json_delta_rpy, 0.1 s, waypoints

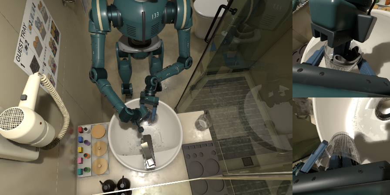R 524 -5 910, -15 62 -77, 38 -68 -63, 7. L 526 -19 927, 84 -21 -50, -50 -67 -55, 82. Base. Camera 854 -99 1912, -41 8 -91, 13 99 3

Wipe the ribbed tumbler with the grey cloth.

{"right": {"position": {"x": -4.9, "y": 3.4, "z": 0.6}, "rotation": {"roll": -2.2, "pitch": 11.3, "yaw": -13.5}, "grip": 0.02}, "left": {"position": {"x": 3.1, "y": 1.9, "z": 2.3}, "rotation": {"roll": -0.3, "pitch": -1.0, "yaw": 0.2}, "grip": 0.66}, "base": {"forward": -0.6, "left": 0.0, "turn_left": 0.0}}
